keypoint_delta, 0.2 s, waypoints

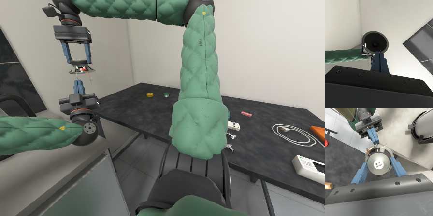R -353 44 502, 4 97 -24, -98 -1 -21, 63. L -337 123 432, -34 -62 71, -92 7 -38, 1. Camera 378, 0 48 88, 100 -1 0

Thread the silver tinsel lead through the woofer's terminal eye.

R500499500490499498510500502 L505490497487515503495511506
